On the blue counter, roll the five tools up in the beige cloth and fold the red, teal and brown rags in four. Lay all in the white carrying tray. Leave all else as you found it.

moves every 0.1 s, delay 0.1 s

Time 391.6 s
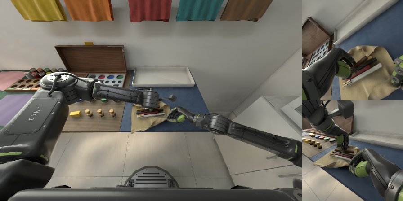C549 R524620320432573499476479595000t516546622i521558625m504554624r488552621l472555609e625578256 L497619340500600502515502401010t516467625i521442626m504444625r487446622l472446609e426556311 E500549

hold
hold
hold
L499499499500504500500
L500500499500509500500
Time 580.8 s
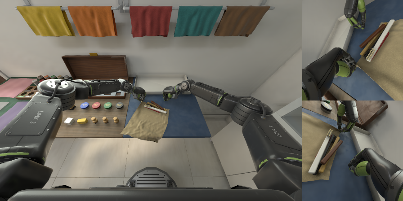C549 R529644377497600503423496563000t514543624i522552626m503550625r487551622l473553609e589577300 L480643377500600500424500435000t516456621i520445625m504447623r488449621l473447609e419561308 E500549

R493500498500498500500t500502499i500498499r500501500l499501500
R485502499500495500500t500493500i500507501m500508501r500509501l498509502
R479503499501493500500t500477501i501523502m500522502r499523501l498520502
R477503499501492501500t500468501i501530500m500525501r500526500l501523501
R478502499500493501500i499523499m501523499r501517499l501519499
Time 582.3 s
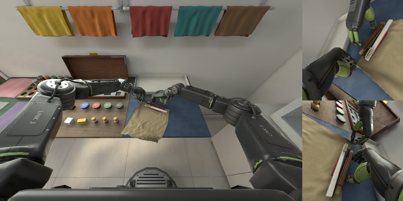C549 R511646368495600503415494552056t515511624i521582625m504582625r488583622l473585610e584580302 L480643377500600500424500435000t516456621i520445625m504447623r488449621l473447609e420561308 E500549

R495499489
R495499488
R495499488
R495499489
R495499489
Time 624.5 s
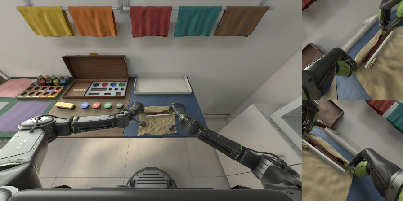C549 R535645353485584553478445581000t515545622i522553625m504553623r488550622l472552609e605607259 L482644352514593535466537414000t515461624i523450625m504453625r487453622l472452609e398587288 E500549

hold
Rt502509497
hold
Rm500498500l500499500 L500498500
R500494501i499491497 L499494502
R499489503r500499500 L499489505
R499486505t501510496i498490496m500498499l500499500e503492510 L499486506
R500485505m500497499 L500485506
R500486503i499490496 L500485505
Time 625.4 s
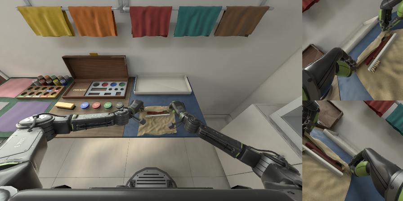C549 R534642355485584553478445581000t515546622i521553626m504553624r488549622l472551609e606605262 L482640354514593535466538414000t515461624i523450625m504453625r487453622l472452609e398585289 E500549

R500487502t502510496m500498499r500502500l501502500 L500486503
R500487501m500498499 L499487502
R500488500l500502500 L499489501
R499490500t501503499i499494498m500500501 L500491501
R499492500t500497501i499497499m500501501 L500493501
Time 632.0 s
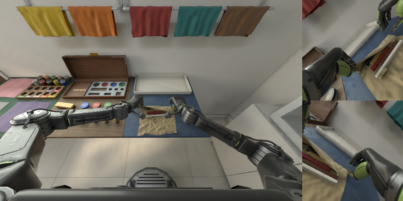C549 R535635356494591540490460591022t515529624i521566626m504565625r487566622l472565609e604602269 L482633356514593535466537414000t514461624i519450625m504454625r487453622l472452609e397581290 E500549

R500504500486512499500e484499520 L500501498
R500505500486512499500 Li502513495m501505497
R500506499486511500500
R500508499486511501500l500501500 L500499499
R500509500488509501500
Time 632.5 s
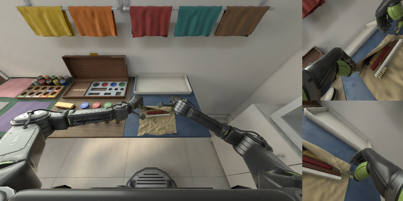C549 R535639355501599515511485598029t515525624i521569626m504569625r487570621l473571609e595603279 L482634356514593535466537414000t515462625i521451625m504454625r487453622l472452609e397581290 E500549

R500510500491507501500
R500509499496504501500
R500508499
R500507499500500500500
R501507499
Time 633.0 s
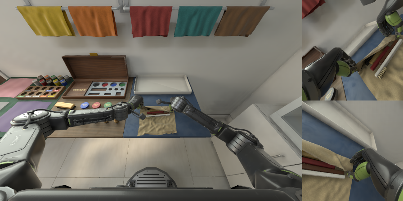C549 R535645355500600504520496598029t515525624i521569626m504569625r487570621l473571609e590604281 L482634356514593535466537414000t515462625i521451625m504454625r487453622l472452609e397581290 E500549

R501506499
R501507498
Rt500505500i500495500m500496500r500495500l500495500
Ri500496500
Rt500505500i500496500m500496500r500495500l500495500
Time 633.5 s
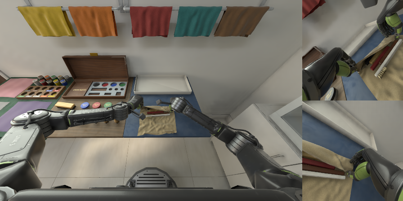C549 R535645356500600506520495598024t515527624i521567625m504567625r487567621l473569610e590605281 L482634356514593535466537414000t515462625i521451625m504454625r487453622l472452609e397581290 E500549

R500507496t500503499i500499500m500500501r500495500l500495500
Rt501510497i500496499m500498499
Rt502517495i500492498m500496499r500497500l500497500
Rt502517494i500491498m500495498r500498500
R500506496t501511496
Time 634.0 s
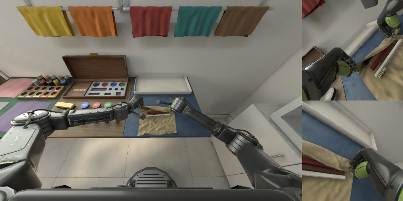C549 R535645356500600505520495598005t516541621i521561624m504562624r487561621l473562610e590605281 L482634356514593535466537414000t515462625i521451625m504454625r487453622l472452609e397581290 E500549

R500506496i499493498m500497499r500498500l500498500
R501506496
Rt502508497i499493498r500498500
R501506497i500492498m500499500l500499500
R501506497t502509497
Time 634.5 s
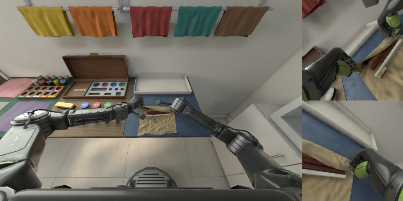C549 R535645355500600505520495598001t515543621i520560624m504558623r487558621l472560610e590605281 L482634356514593535466537414000t515462625i521451625m504454625r487453622l472452609e397581291 E500549

Rm500499500r500499500l500499500
R500505497
R500502497t502510496i499492498m500499500r500499500l500499500
R500498498l500499500
R501495499i500493498m500499500r500499500l500499500
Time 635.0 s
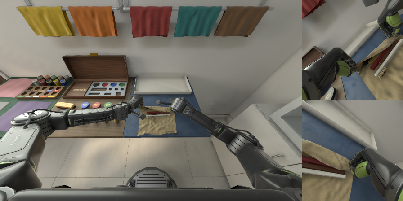C549 R535645354500600504520496598000t515547620i521557624m504557623r487557621l472559610e590605281 L482634356514593535466537414000t515462625i521451625m504454625r487453622l472452609e397581290 E500549

R501493499t501505498m500499500r500499500l500499500
Rt501506498i500493498m500499500r500499500l500499500
Rt501503500i499496499r500499500l500499500
Rt502505499i499494498m500498500r500499500l500499500
Rt500492505i500499501m500499502r500495500l500494500
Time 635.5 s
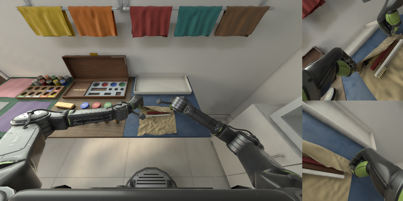C549 R535643354501600504520496598000t515549620i521556624m504556623r487555621l472557610e591604281 L482634356514593535466537414000t515462625i521451625m504454625r487453622l472452609e397581290 E500549

Rt500493504m500499502
Rt500495503i500497500m500497501r500497500l501497500
Rt500501501i500495500m500495500r500495500l501496500
Rt500503501m500495500
Rt501504500i500495500m500495500
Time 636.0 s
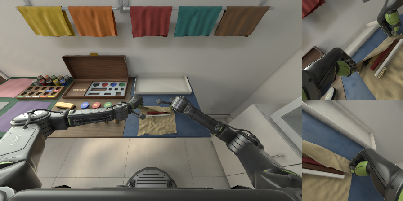C549 R535644354501600504520496598000t514542624i521554626m504552625r487549622l472551610e591604281 L482634356514593535466537414000t515462625i521451625m504454625r487453622l472452609e397581290 E500549

Rt501505500i500494499m500495500
Rt501505498i500496498m500498499
Rt502515495i499490496m501495497
Rt502523491i498487495m501493496
Rt503525491i498486495m501492497
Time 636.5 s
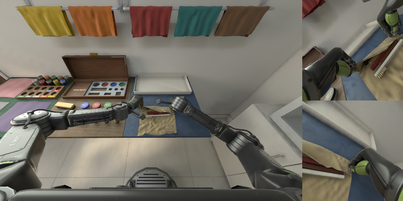C549 R535644354501600504520496598000t514544625i521552626m504549626r487547622l473549610e591604281 L482634356514593535466537414000t515462625i521451625m504454625r487453622l472452609e397581290 E500549

hold
Ri499485494
hold
hold
Rt504524490
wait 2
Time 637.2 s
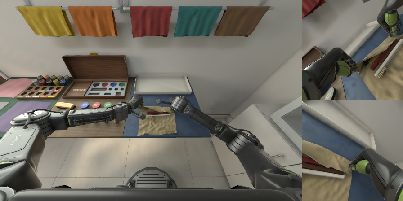C549 R535644354501600504520496598000t513544625i518552626m504549626r487547622l473549610e591604281 L482634356514593535466537414000t515462625i521451625m504454625r487453622l472452609e397581290 E500549

R500496500501498500500 L500497499
R500493500502495500500 L500494499e500494503
R500492500502494500500 L500493499
hold
hold
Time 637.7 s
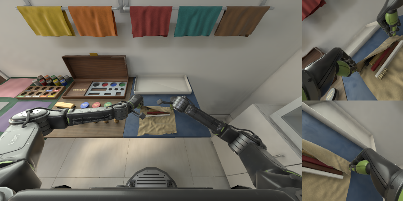C549 R535642354500600506514494599000t513544625i518552626m504549626r487547622l473549610e592603281 L482632356514593535466537414000t515462625i521451625m504454625r487453622l472452609e397579291 E500549

L500499499
Rt502499499i503499500m499502499r500504500l500504500
Rt501498499i503500500
hold
Rt501501499i501499500
Rt501504499
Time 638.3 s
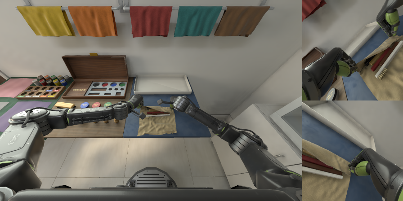C549 R535641355500600506513494599000t514541625i521550626m504550625r487550622l473553610e593603281 L482632356514593535466537414000t515462625i521451625m504454625r487453622l472452609e397579291 E500549

Ri500500499m500499500
Rt501504498
Rt501504498i500498499
Rt501505498m501499499
hold
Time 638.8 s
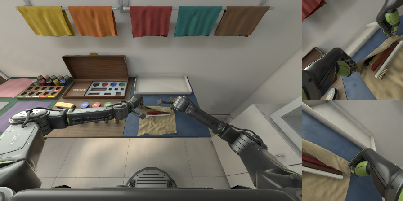C549 R535641355500600506513494599000t514542624i522552626m503550626r487551622l473553610e593603281 L482632356514593535466537414000t515462625i521451625m504454625r487453622l472452609e397579291 E500549

Ri499497499
hold
hold
hold
hold
hold
hold
hold
hold
hold
hold
hold
Rt501504499
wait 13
Ri500498500
hold
hold
Ri500497499
Ri500498499
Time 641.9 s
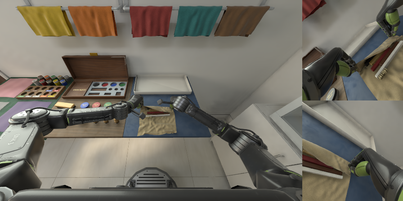C549 R535641355500600506513494599000t514542624i521552626m504551625r487551622l473553610e593603281 L482632356514593535466537414000t515462625i521451625m504454625r487453622l472452609e397579291 E500549

R502497496503498500500t501499500i500505501m500503500r500504500l499504500
R503496493505495500500t501490500i500510500m500508500r500511500l500507500 L500498498
R504495490506494500500t500484500i500513500m500513500r500515501l500513500
R505495489508493499500t500486500i500512499m500512500r500511500l500508500 L500498497
R506495489509492499500i500507499r500506500l501507499 L500498497
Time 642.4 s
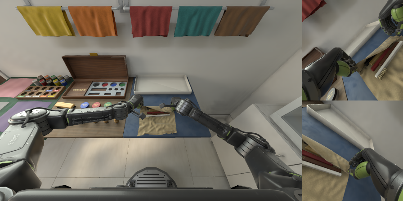C549 R537640352500599514506486599016t515531624i522562626m504561625r487563622l472563610e597603277 L482632355514593535466537414000t515462625i521451625m504454625r487453622l472452609e397579291 E500549

R505495490510492500500l500505499 L500498497
R504496491510492500500l500504500 L500497497
R503498493510491500500i499500500m500502500r500501500l500503500
R502500495511491501500 L500498498
R500502496512491502500 L500498498
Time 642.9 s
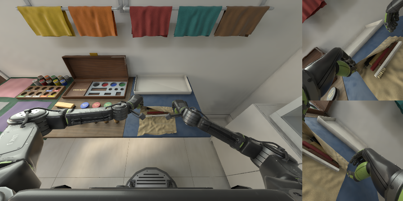C549 R539638348497595532490468594026t515526624i521567625m504567625r487567622l473569609e606602268 L482631354514593535466537414000t515462625i521451625m504454625r487453622l472452609e396579290 E500549

R499504496514490503500 L500498498
R499506497515489503500 L500498498
R499507497514490503500
R498507497512491503500
R497507497509493503500
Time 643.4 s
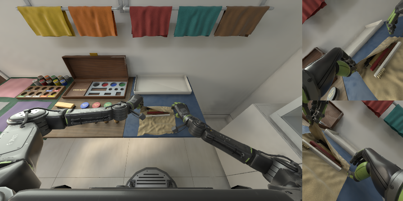C549 R538641348484584553476445580026t515526624i521567625m504568625r487567622l473570609e610603256 L482631354514593535466537414000t515462625i521451625m504454625r487453622l472452609e396579290 E500549

R497506498506495502500
R497504500e496505497
R496502503e496503503
R496501505501500500500e495503505
R497501506
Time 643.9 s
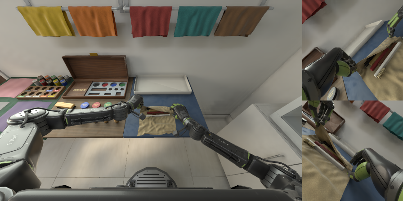C549 R536644349479579557472439574026t515526624i521567625m504568625r487567622l473570609e608607252 L482631354514593535466537414000t515462625i521451625m504454625r487453622l472452609e396579290 E500549

R497500507
R497499509
R497498510
R498498510
R498499508
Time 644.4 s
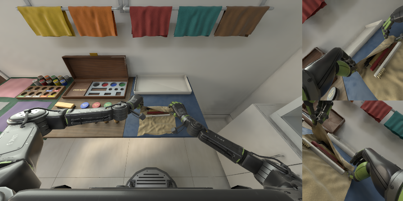C549 R534644354479579558472438574026t515526624i521567625m504568625r487567622l473570609e606608256 L482631354514593535466537414000t515462625i521451625m504454625r487453622l472452609e396579290 E500549

R498499506
hold
hold
R500499499
hold
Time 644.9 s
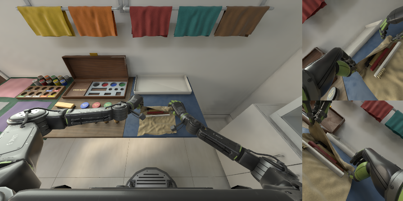C549 R534644356479579558472438574026t515526624i521567625m504568625r487567622l473570609e604608258 L482631354514593535466537414000t515462625i521451625m504454625r487453622l472452609e396579290 E500549

hold
hold
hold
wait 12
R500499501496503499500
R500499502492505498500
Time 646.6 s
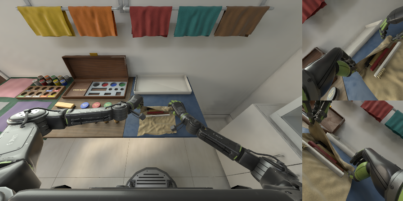C549 R534644356479579558472438574026t515526624i521567625m504568625r487567622l473570609e604608258 L482631354514593535466537414000t515462625i521451625m504454625r487453622l472452609e396579290 E500549

R499498502490507497500
R499499501488508496500
R499500501486508496500
R500500502486508497500r500497500l500497500e494490523
R500500502486509498500t501505500i500498500m500499500r500495500l500495500
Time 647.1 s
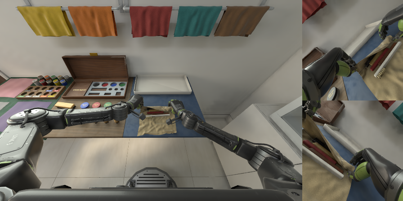C549 R534645357490590543480456588026t515526624i521567625m504568625r487567622l473570609e604604268 L482631354514593535466537414000t515462625i521451625m504454625r487453622l472452609e396579290 E500549

R500500502485509498500t500499500i500501500m499500500r500499500l500498500
R500500502484509498500t501506499i500497500m500498500r500497500l500497500
R500500502484508498500t501512497i500493498m500496499l500497500
R501500501488507499500t501514496i500492498
R501501500492505499500t501509498m500497499r500498500l500498500
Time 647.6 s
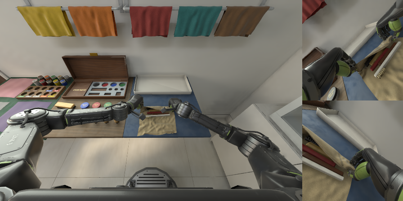C549 R535646357499599517495483598018t516532623i521564625m504565625r487563622l473565609e598601279 L482631354514593535466537414000t515462625i521451625m504454625r487453622l472452609e396579290 E500549

R501502500495503499500t500499500i500498500m500500501r500498500
Rt500492502i500501501m500502501l500499500
Rt500494502m500501501l500499500
Rt500498501i500501500r500499500l500499500
R501503498t500507498i500497499m500498499l500499500
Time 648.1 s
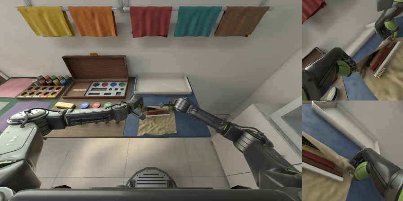C549 R535646358500600509500491600019t515530624i521563625m504565625r487560622l473562609e596600282 L482631354514593535466537414000t515462625i521451625m504454625r487453622l472452609e396579290 E500549

Rt501510498i500495499m500497499r500499500l500499500
Rt501509498
Rt500503500i500497500m500499500
R501503497t500502500m500499500r500499500l500499500
Rt500504499i500497499
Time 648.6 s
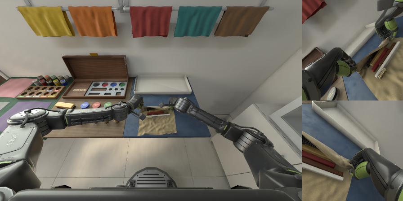C549 R535646358500600509500491600011t515536623i521561625m504562624r487559622l472561609e596600281 L482631354514593535466537414000t515462625i521451625m504454625r487453622l472452609e396579290 E500549

Rt501506498i500496499m500498500r500498500l500498500
R501503497t501507498i500495499
Rt501508498m500498500
R501503498i499494499
R501502498t501506498i499495499r500499500l500499500
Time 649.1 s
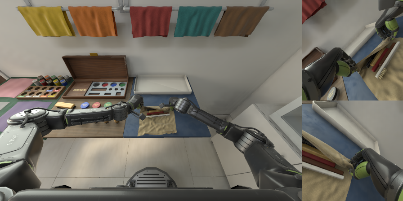C549 R535646357500600509499491600009t515537623i521561625m504560625r487557622l472559609e596600281 L482631354514593535466537414000t515462625i521451625m504454625r487453622l472452609e396579290 E500549

R501500498t501508497i499493498m500498499
R501497499t501509497m500497499r500499500l500499500
R501494499t501509497i500492498r500499500
R500492499t502510497
R500492499t502511497i499490497m500499500l500499500
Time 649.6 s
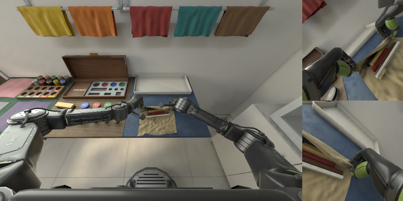C549 R535645357500600508500492600005t515539622i521561625m504557624r487556622l472558609e596600281 L482631354514593535466537414000t515462625i521451625m504454625r487453622l472452609e396579290 E500549

Rt502511496i499489496m500498499r500499500
Rt501509496i499492497m500497499l500498500
Rt501510496i500491497r500498500
hold
hold
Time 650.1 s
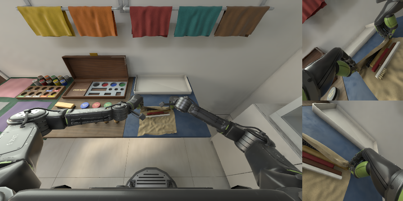C549 R535643357500600509499491600000t516544621i521557625m504556624r487554622l472556609e596599281 L482631354514593535466537414000t515462625i521451625m504454625r487453622l472452609e396579290 E500549

Rt501510496m500497499
Rl500499500
Ri499490497
Rr500499500
Rt501511496
Rm501497499
Ri499490496l500499500
